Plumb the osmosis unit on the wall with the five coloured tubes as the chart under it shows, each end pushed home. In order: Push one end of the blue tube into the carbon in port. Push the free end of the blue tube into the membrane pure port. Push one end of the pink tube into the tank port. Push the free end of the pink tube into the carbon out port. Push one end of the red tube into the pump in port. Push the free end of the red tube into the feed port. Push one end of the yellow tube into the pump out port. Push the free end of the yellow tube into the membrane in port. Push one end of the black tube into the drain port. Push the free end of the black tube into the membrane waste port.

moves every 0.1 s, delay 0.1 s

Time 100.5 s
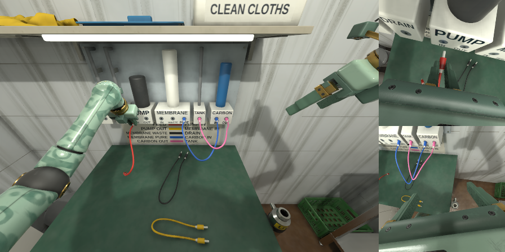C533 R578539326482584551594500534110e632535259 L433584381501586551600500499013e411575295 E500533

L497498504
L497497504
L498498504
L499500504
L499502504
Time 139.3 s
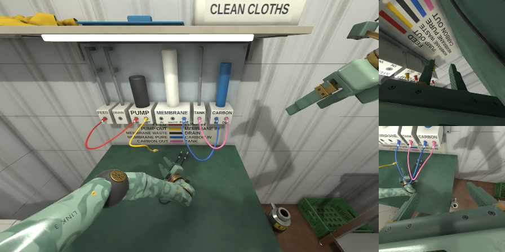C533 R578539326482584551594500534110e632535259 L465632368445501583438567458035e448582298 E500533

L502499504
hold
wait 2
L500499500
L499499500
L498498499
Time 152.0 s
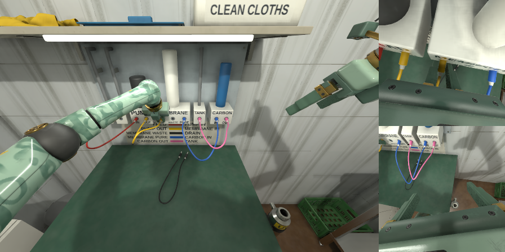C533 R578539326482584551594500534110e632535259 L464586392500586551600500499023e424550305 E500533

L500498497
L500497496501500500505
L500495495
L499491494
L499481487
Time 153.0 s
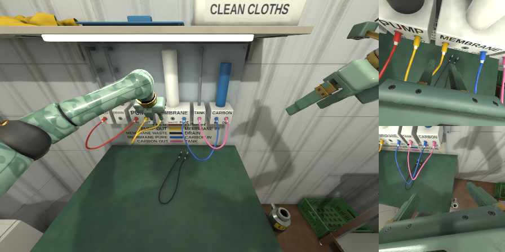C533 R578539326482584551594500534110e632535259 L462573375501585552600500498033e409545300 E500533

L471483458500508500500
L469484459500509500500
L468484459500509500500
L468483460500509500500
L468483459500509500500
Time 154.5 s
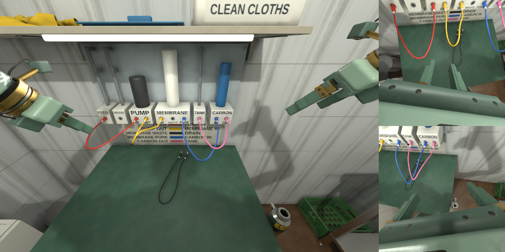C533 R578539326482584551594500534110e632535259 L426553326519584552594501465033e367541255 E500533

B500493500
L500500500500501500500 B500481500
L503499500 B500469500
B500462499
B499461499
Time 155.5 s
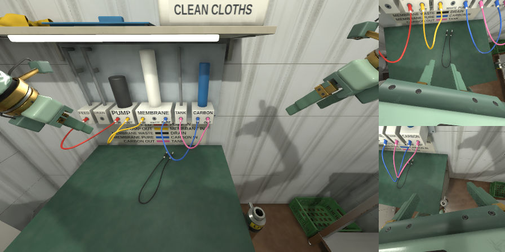C533 R577539326481584551594500534110e631535259 L425553326519584551593501464033e366541255 E500533

hold
hold
hold
hold
hold
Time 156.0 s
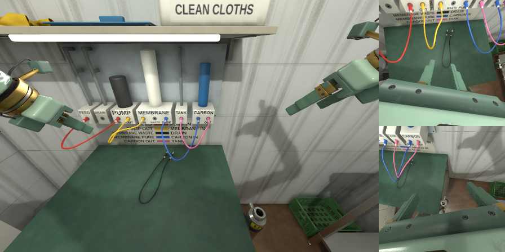C533 R578539326482584551594500534110e632535259 L426553326519584551593501464033e367541255 E500533

L512500499
L528502500501500499500
L537511504503499499500
L539522506504499499500
L528536509503500498500
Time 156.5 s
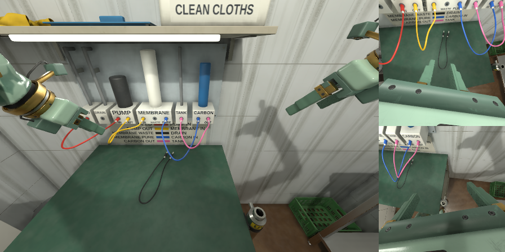C533 R578539326482584551594500534110e632535259 L436555327519583553594501465033e370541262 E500533

L513545512503500498500
L504551513503499498500
L501552513503499499500
L500551513503500499500
L500550514503500499500
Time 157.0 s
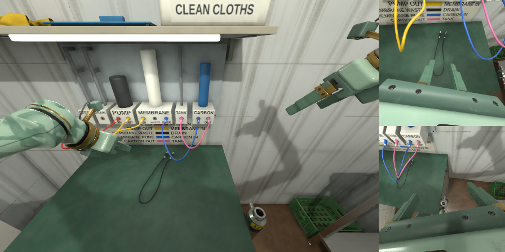C533 R578539326482584551594500534110e632535259 L444580333520579558594500466033e372552266 E500533

L499552514503499499500
L499551513503499499500
L499552514502499499500
L500552515502499499500
L501551517503499499500
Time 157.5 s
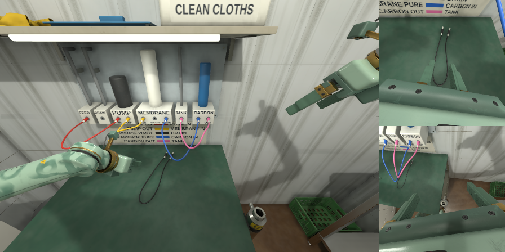C533 R578539326482584551594500534110e632535259 L444609342521576561595500467033e374565265 E500533

L502549520504499499500e513523506
L505544528504499499500
L509537536503499499500
L513527543503499499500
L516517547503499499500
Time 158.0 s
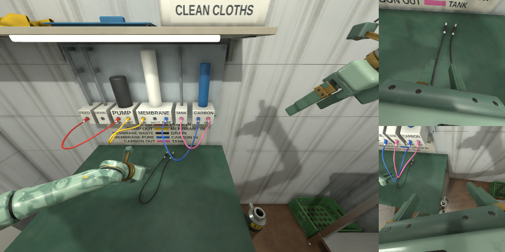C533 R578539326482584551594500534110e632535259 L448634356522572566595500469033e384579271 E500533

L518508550503499499500
L518502550503499500500
L518499550503499500500
L517498546503499500500e540495528
L513498537503499500500
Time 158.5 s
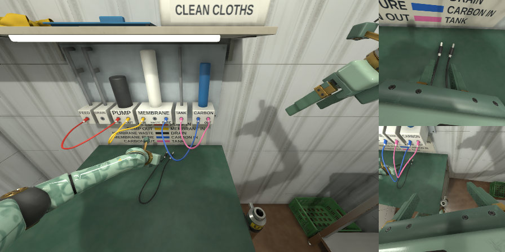C533 R578539326482584551594500534110e632535259 L458639382522569569595499470033e404584287 E500533

L508498525
L503498513
hold
hold
hold
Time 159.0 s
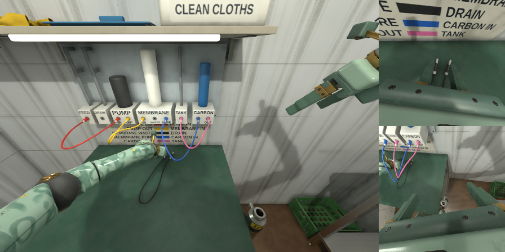C533 R578539326482584551594500534110e632535259 L463638394522567571596500470033e416581294 E500533

hold
hold
L500500500
L500500501
hold
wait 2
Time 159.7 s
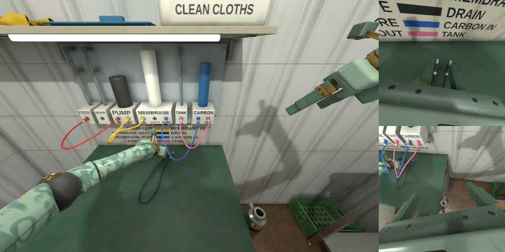C533 R578539326482584551594500534110e632535259 L462638394522567571596500471033e417581294 E500533

L497511501
L494524502
L495529503
L497529503
L499523503
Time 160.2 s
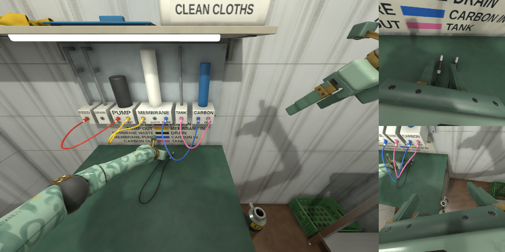C533 R578539326482584551594500534110e632535259 L461648396522567571596500470033e421584294 E500533

L500516503
L500508501
L500503500
hold
hold
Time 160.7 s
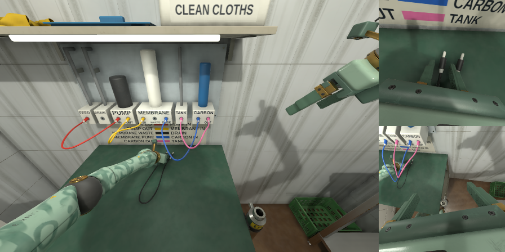C533 R578539326482584551594500534110e632535259 L461654397522566572596500470033e430586295 E500533

hold
L500501500499500500467
hold
L502501499500500499500
hold
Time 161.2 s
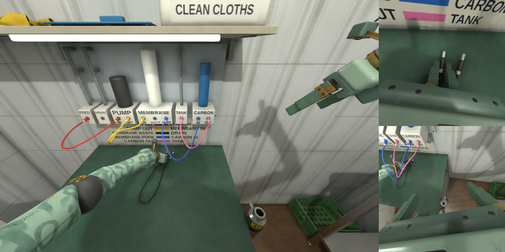C533 R578539326482584551594500534110e632535259 L460654397522567571596500471013e430586295 E500533

hold
hold
L500489494
L497478488
L487475478500499500500
L480480465500499501500
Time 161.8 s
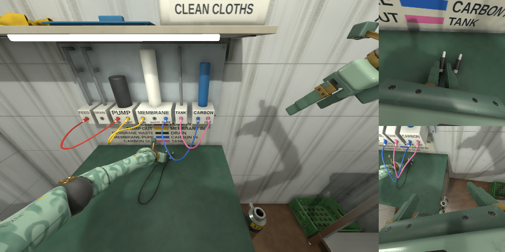C533 R578539326482584551594500534110e632535259 L460650394522567571596500471013e421585293 E500533

L475487458500498501500e448500472
L473494456499498501500
L472498455499498501500
L473500455499498502500
L472500454499498502500
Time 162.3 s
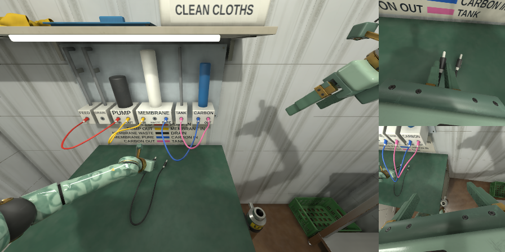C533 R578539326482584551594500534110e632535259 L447645373518568571597502474013e395586278 E500533

L472499454499497501500
L473497455499497501500
L473493456498498502500e471481469
L474483459498497502500e472474472
L477472463498497502500
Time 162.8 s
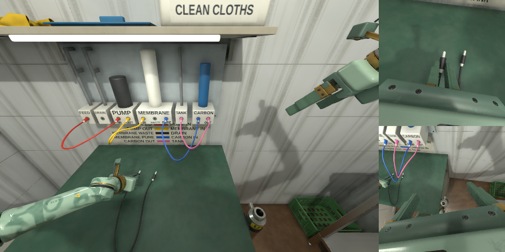C533 R578539326482584551594500534110e632535259 L432643348512570570598505479013e378581260 E500533

L484462473498497502500
L489454483498497502500
L494450492498497502500
L497447498499498502500
L498447500499498502500
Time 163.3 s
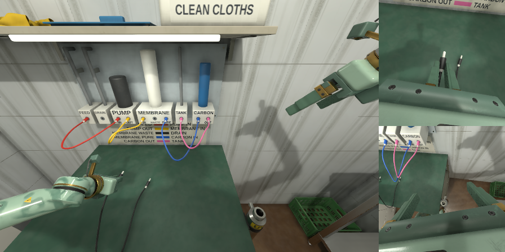C533 R578539326482584551594500534110e632535259 L423622335506573569598507484013e368566250 E500533

L499447500499498502500
L499447500499498502500
L498447500499497502500
L496447502498497502500
L494449506498497502500
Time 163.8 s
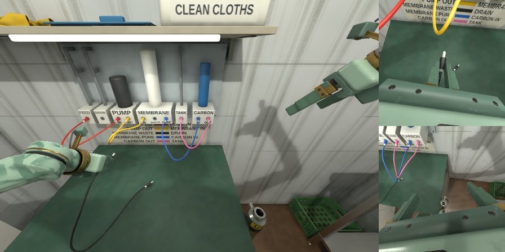C533 R578539326482584551594500534110e632535259 L423593335500574567599510488013e367557252 E500533

L487454514499497503500
L480460522499497503500
L472470529498497502500
L468482534499497502500e506495514
L465491538499497502500
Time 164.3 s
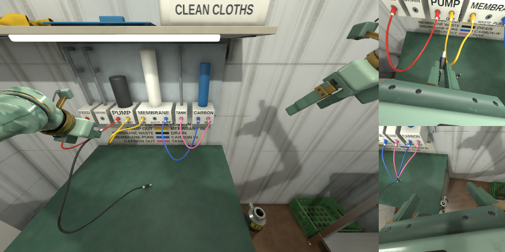C533 R578539326482584551594500534110e632535259 L414570344494577564599513493013e369552260 E500533

L465497538499497502500
L466501538500497502500
L467505538
L472513536500498501500
L478520533500498502500
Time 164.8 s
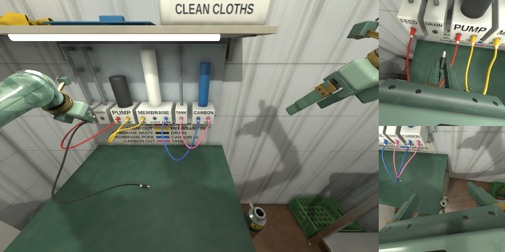C533 R578538325482584551594500534110e632535259 L395568365490578562599515497013e374553269 E500533

L486526528
L493530522
L497526516
L499521511
L500512505
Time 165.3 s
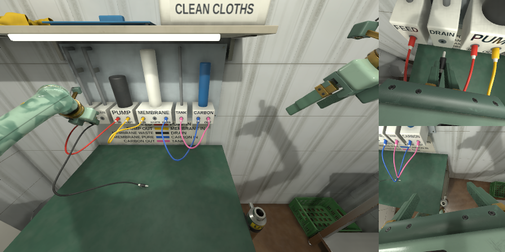C533 R578538325482584551594500534110e632535259 L388582379488578561599517498013e381559277 E500533

hold
hold
hold
hold
hold
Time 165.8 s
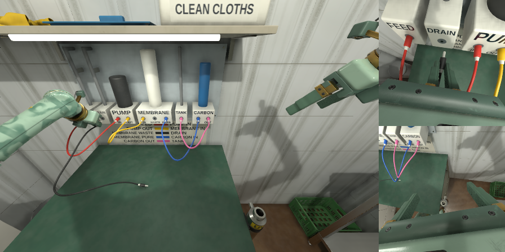C533 R578538326482584551594500534110e632535259 L388585381487578562598517499013e381560278 E500533

L500499500
L498498502502500500500
L497497504504500500500
L496497505505501500500
L497497505505501500500
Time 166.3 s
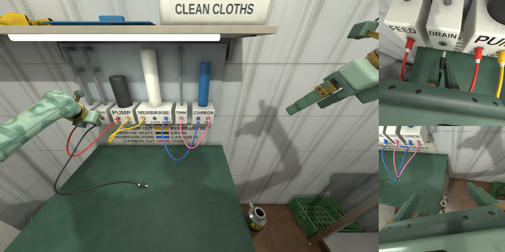C533 R578538326482584551594500534110e632535259 L387584382487575565598517499013e381560278 E500533

L497497505505500500500
L498497505504500500500
L498499505
L499501505
L500501505
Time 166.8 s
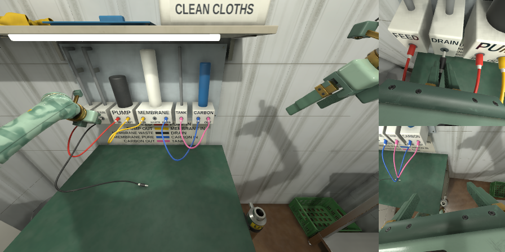C533 R578538326482584551594500534110e632535259 L386584385488571569598517500013e381561277 E500533

L500500505
L499500505
L500499499
hold
L500501500
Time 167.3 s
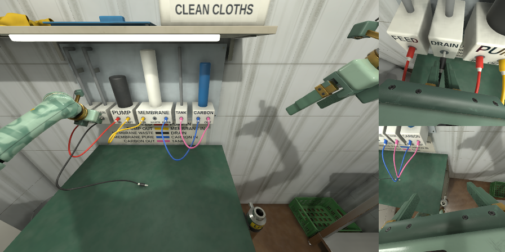C533 R578538326482584551594500534110e632535259 L386584386488571569598517500013e382561279 E500533

hold
hold
hold
hold
L500500502
L500500504
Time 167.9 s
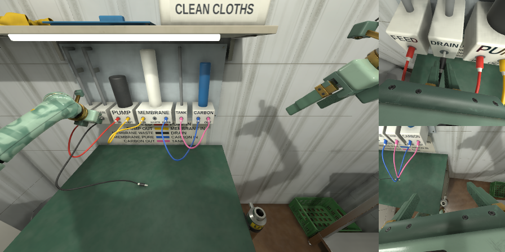C533 R578538326482584551594500534110e632535259 L386584387488571569598517500013e382561279 E500533

L500500506501500500500
L500500508
L500500511
L500500513502500499500
L500501515
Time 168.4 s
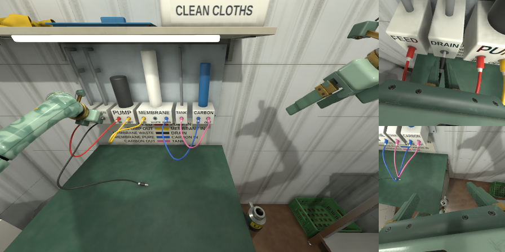C533 R578538326482584551594500534110e632535261 L386584388488572568598517499013e384561282 E500533

L500500517504500500500
L500500518
L500499519
L500498521
L500503504500500500500
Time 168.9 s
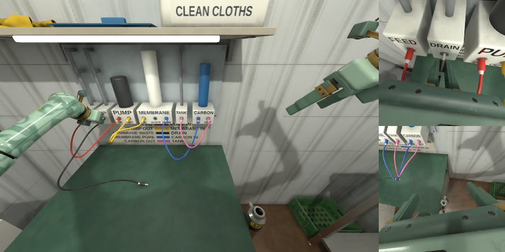C533 R578538326482584551594500534110e632535261 L386585391488572568598517499014e385561284 E500533

hold
hold
hold
hold
hold
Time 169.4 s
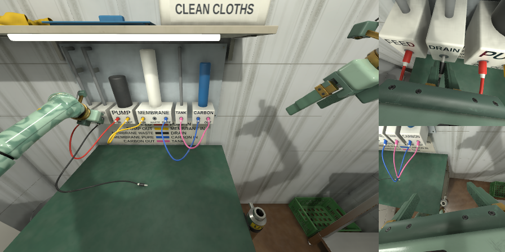C533 R578538326482584551594500534110e633535259 L386586390488572568598517499014e385562282 E500533

L502498494499501500500
L501498491
L500498493499500500500
hold
hold
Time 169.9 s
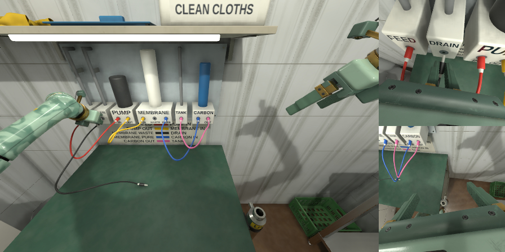C533 R578538326482584551594500534110e632535259 L386585387488573567598517498014e384561280 E500533

hold
hold
hold
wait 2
L499499499
L499499498
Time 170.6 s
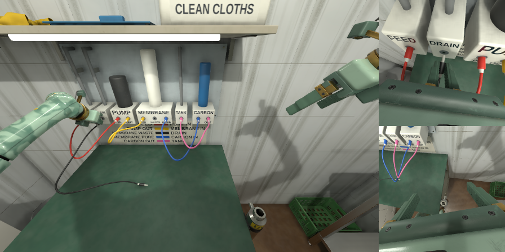C533 R578538326482584551594500534110e632535259 L386585387488573567598517498014e384561280 E500533

hold
hold
hold
hold
L500500498
L500500496
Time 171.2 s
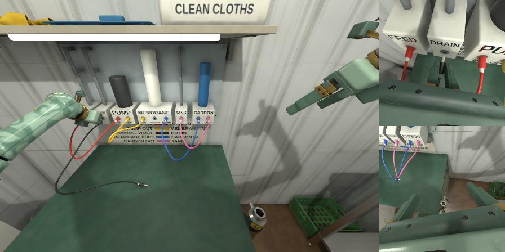C533 R578538326482584551594500534110e632535259 L386585387488573567598517498014e383561280 E500533

L500499494
L500499494
L500499494
L500499494
hold
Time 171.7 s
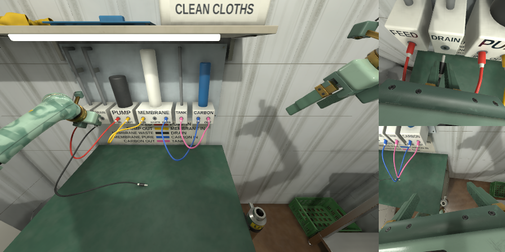C533 R578538326482584551594500534110e632535259 L386585384488573567598518498014e381562278 E500533

hold
L501500500
hold
L501500499
L503499496498500500500
L505498493496499500500
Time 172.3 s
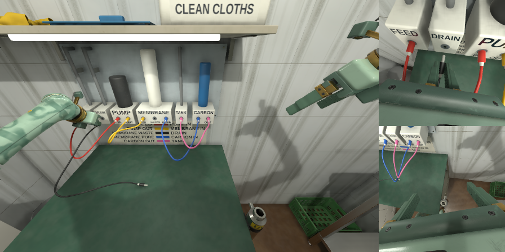C533 R578538326482584551594500534110e632535259 L386585384488573567598517498014e381562277 E500533

L506498493495499500500
L505499494496499500500
L503499496
L501499498499500500500
hold
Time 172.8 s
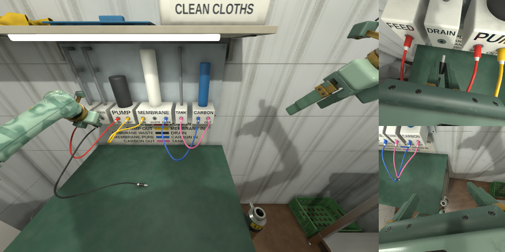C533 R578539326482584551594500534110e632535259 L388585381487577562598517499014e381561278 E500533

hold
hold
L499499501498499500500
L498498502495499500500
L498497503494499500500
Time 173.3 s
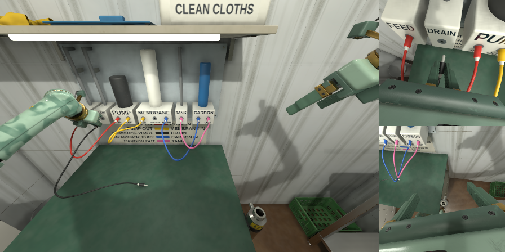C533 R578538326482584551594500534110e632535259 L388585381487579560599517499014e382560279 E500533

L499496503495499500500
L499496503495498500500
L499497502494498501500
L499497503494499500500
L498497503495499500500
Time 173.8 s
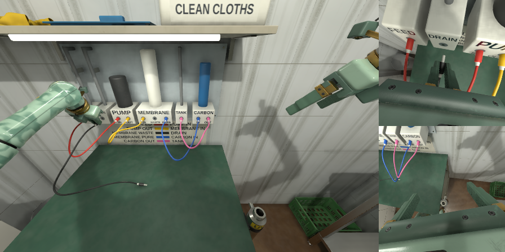C533 R578538326482584551594500534110e632535259 L388583383486585550599517499014e387557285 E500533

L499496502495499500500
L499496503495499501500
L498496503494499501500
L499497503495499500500
L500499503497499500500
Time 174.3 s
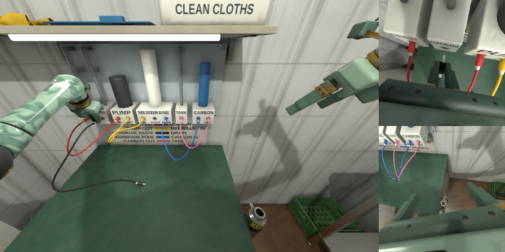C533 R578538326482584551594500534110e632535259 L387582385485590541599517499014e394552291 E500533

L499501503
L498502504
L499502504
L499502504
L499502505
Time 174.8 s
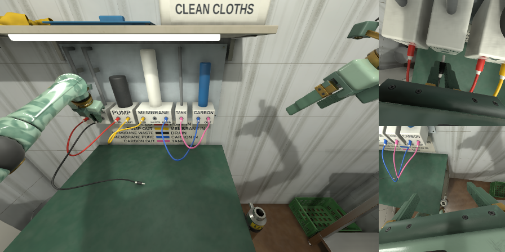C533 R578538326482584551594500534110e632535259 L386583387485591539599517499014e399550295 E500533

L499502505
L499502504
L499502504
L499502505
L499499499
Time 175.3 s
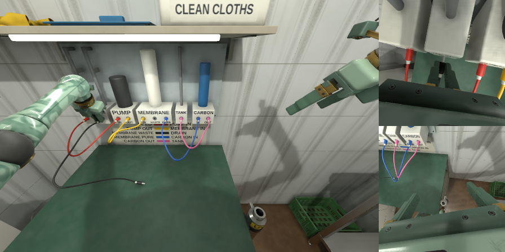C533 R578538326482584551594500534110e632535259 L386584390485591539599517499014e403549297 E500533

hold
hold
hold
hold
hold
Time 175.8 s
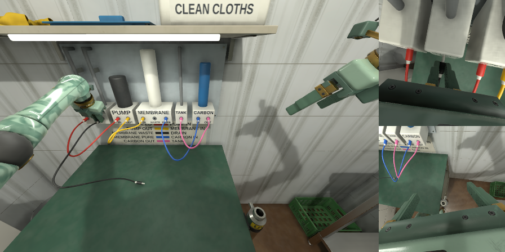C533 R578539326482584551594500534110e632535259 L386584389485591539599517499014e402549297 E500533

hold
L498500500
L498500501
hold
L498500502
hold
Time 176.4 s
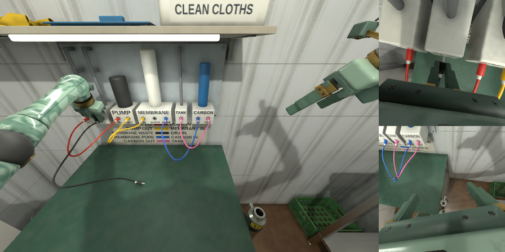C533 R578538326482584551594500534110e632535259 L386584389485591539599517499014e403549297 E500533

hold
L499500502501499500500
L500500502
L500500501501500499500
L500500501
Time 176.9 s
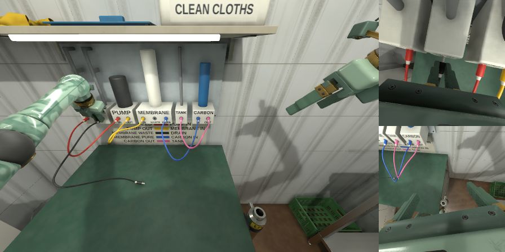C533 R578538326482584551594500534110e632535259 L386584389485591539599516499014e403549297 E500533

L500500501500500499500
hold
L500500502
L501500503
hold
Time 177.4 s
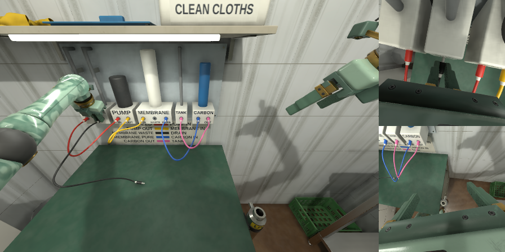C533 R578538326482584551594500534110e632535259 L386584390487591539599515499014e404548298 E500533

L501500503
hold
L500500504
L500500504500500500500
L501500504
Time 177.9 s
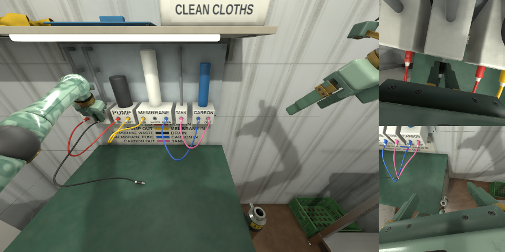C533 R578538326482584551594500534110e632535260 L386584391487591539599515499014e406547299 E500533

L501500503500499500500
L501500503
L501500503499500500500
L500500504
hold
